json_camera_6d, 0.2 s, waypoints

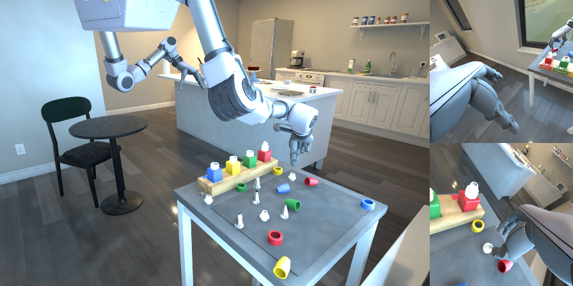R 300 62 950, -1 93 37, 35 -34 87, 36, tips 15 21 125, 23 72 125, 5 72 125, -11 40 66, -27 38 59. L -118 -288 1282, 9 99 6, -98 10 -16, 96, tips 15 12 123, 26 -105 124, 5 -106 125, -16 -106 122, -40 -102 103. Base. Camera 1347, 1 -93 -37
{"right": {"position": [0.300, 0.062, 0.950], "rotation": [-0.935, -0.139, 0.327, 0.355, -0.339, 0.871], "gripper": 0.036, "thumb": [0.015, 0.021, 0.125], "index": [0.023, 0.072, 0.125], "middle": [0.005, 0.072, 0.125], "ring": [-0.011, 0.040, 0.066], "little": [-0.027, 0.038, 0.059]}, "left": {"position": [-0.118, -0.288, 1.282], "rotation": [0.168, 0.047, -0.985, -0.982, 0.096, -0.163], "gripper": 0.096, "thumb": [0.015, 0.012, 0.123], "index": [0.026, -0.105, 0.124], "middle": [0.005, -0.106, 0.125], "ring": [-0.016, -0.106, 0.122], "little": [-0.040, -0.102, 0.103]}, "base": [0.000, 0.000, 0.000]}

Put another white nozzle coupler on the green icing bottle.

{"right": {"position": [0.303, 0.083, 0.954], "rotation": [-0.933, -0.137, 0.332, 0.359, -0.340, 0.869], "gripper": 0.036, "thumb": [0.015, 0.021, 0.125], "index": [0.022, 0.072, 0.125], "middle": [0.005, 0.073, 0.125], "ring": [-0.011, 0.040, 0.066], "little": [-0.027, 0.038, 0.059]}, "left": {"position": [-0.118, -0.288, 1.282], "rotation": [0.168, 0.047, -0.985, -0.982, 0.096, -0.163], "gripper": 0.096, "thumb": [0.015, 0.012, 0.123], "index": [0.026, -0.105, 0.124], "middle": [0.005, -0.106, 0.125], "ring": [-0.016, -0.106, 0.122], "little": [-0.040, -0.102, 0.103]}, "base": [0.000, 0.000, 0.000]}
